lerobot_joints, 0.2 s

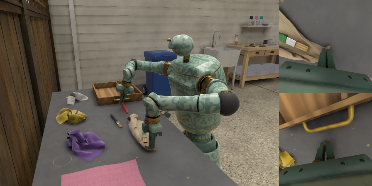R joints 108 52 -91 124 107 -102 17, 519 -205 42, 28 0 -96, -96 5 -28, 7. L joints 125 64 -112 111 124 -98 74, 510 329 30, 1 0 -100, 1 100 0, 2. Torso joints 165. Base. Camera 821 1053 563, -31 -89 -33, -94 33 0
{"right_j1.pos": 108.2, "right_j2.pos": 52.0, "right_j3.pos": -90.7, "right_j4.pos": 123.8, "right_j5.pos": 106.5, "right_j6.pos": -102.1, "right_j7.pos": 17.4, "right_grip.pos": 6, "left_j1.pos": 124.8, "left_j2.pos": 63.6, "left_j3.pos": -111.9, "left_j4.pos": 110.5, "left_j5.pos": 124.4, "left_j6.pos": -97.8, "left_j7.pos": 74.3, "left_grip.pos": 2, "t1.pos": 164.8, "forward.pos": 0.0, "left.pos": 0.0, "turn_left.pos": 0.0}

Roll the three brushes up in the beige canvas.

{"right_j1.pos": 107.2, "right_j2.pos": 52.1, "right_j3.pos": -90.5, "right_j4.pos": 124.9, "right_j5.pos": 101.8, "right_j6.pos": -101.4, "right_j7.pos": 17.7, "right_grip.pos": 4, "left_j1.pos": 124.8, "left_j2.pos": 63.6, "left_j3.pos": -111.9, "left_j4.pos": 110.5, "left_j5.pos": 124.4, "left_j6.pos": -97.8, "left_j7.pos": 74.3, "left_grip.pos": 3, "t1.pos": 164.8, "forward.pos": 0.0, "left.pos": -0.1, "turn_left.pos": 0.0}
